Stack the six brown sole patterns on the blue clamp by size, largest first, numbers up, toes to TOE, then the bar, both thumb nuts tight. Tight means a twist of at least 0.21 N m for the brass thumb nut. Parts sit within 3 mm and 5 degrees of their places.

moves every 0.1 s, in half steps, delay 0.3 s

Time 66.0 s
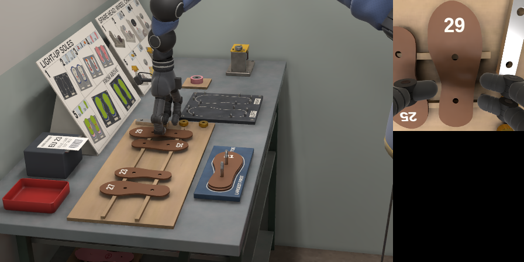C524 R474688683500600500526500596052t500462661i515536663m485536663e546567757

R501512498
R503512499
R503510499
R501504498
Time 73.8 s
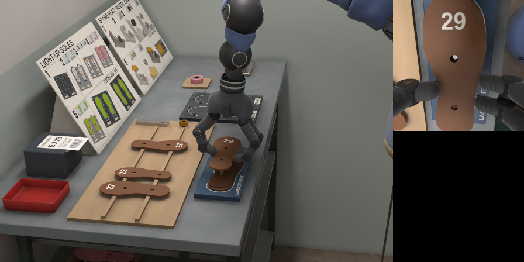C524 R515680618491600499596509474044t500466659i515533660m485532660e522555719

R503506499
hold
hold
hold
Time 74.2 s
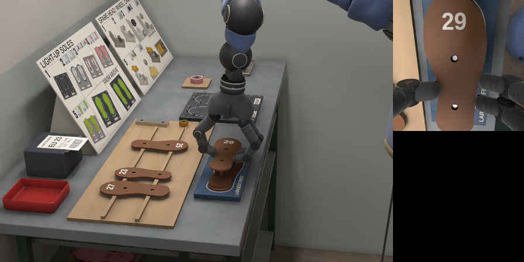C524 R515681618491600499596509474044t500466659i515534661m485532660e522556719

R502506497
R502516497
R503524499
R503524499e493516500
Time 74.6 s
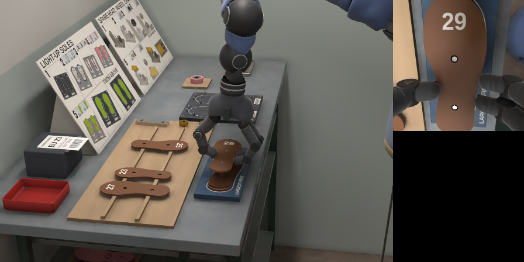C524 R515682618491600499596509474044t500466659i515534661m485532660e522557719

R503522499
R501518498
R503510499
R503502499
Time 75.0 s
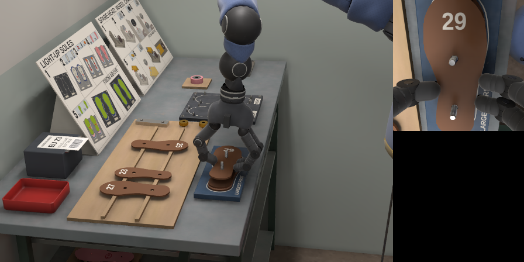C524 R515687618491600499596508474044t500466659i515534661m485532660e520559718

hold
hold
Rt500502499i500498500m500499500
Rt500499500i500499500m500499500
Rt500498500i500501503m500502500
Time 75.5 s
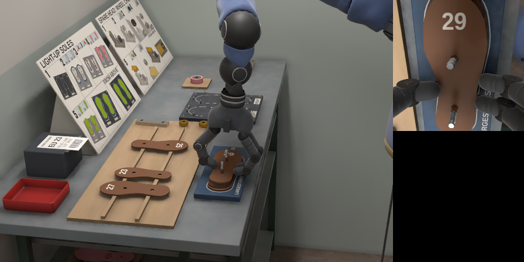C524 R515690618491600499596509474044t500466659i515534661m485532660e519561717

Rt500497500i500502504m500503500
Rt500497501i500504506m500504502
Rt500497502i500501502
R502496497t500498503i500499498m500502503
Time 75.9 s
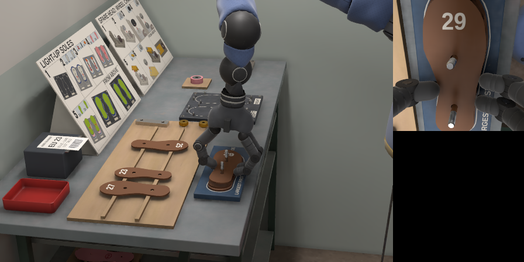C524 R515690618491600499596509474048t500464659i515535664m485534661e519561717

R502494497
R501486498i500500498
R503474499
R503454499
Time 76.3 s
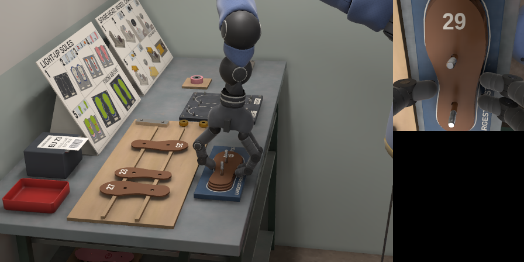C524 R515689618491600499596509474053t500461662i515536664m485537664e519561717

R501432498e524460514
R485428494501488503500
R461446484501466505500
R446470478505450507500
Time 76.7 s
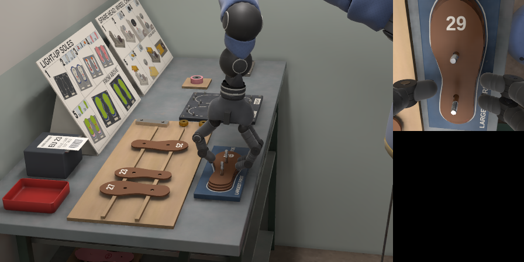C524 R514681618491600499596509474053t500461662i515536664m485537664e522556719

R441488477506442510500e498496492
R445498479506440510500t500501500e498498492
R450500482505442512500
R454502483506442513500
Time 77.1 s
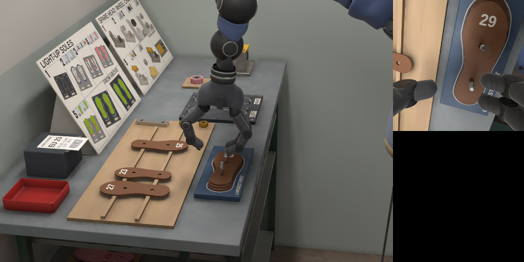C524 R506674615487599498599513500053t500461662i515536664m485537664e524552718

R456504484506442513500
R454504483508442514500e495504493
R454502483508442514500e497500489
R454500480511444513500
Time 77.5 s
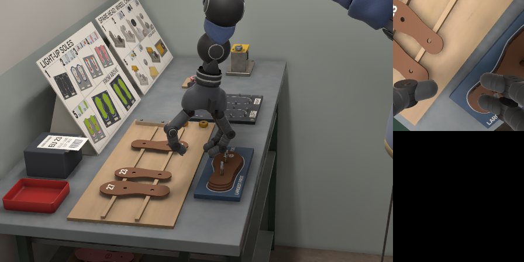C524 R495674612481598495589519542052t500462662i515536664m485537664e523551716

R454502483511444513500
R452504484510444515500
R448504481512444516500
R448502481513448514500e494502487
